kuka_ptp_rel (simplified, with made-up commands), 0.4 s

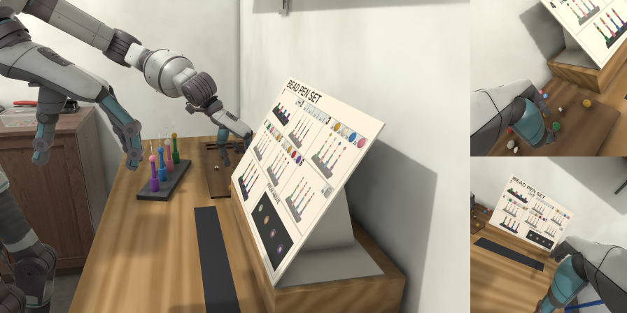R joints 67 85 -75 136 -136 60 -118, 489 -349 289, 0 0 -100, 100 0 0, 119, tips 21 -14 152, 30 130 154, 6 130 155. L joints 55 44 -71 94 32 -52 48, 708 183 58, 0 0 -100, -98 19 0, 17, tips 22 -32 153, 23 -85 155, 8 -54 93. Torso joints 565. Base. Camera 720 -845 482, -1 93 -37, 100 1 -1

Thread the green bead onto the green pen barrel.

L: PTP_REL {A1 -0.46, A2 -0.40, A3 -0.04, A4 -0.71, A5 -0.52, A6 0.55, A7 0.08}
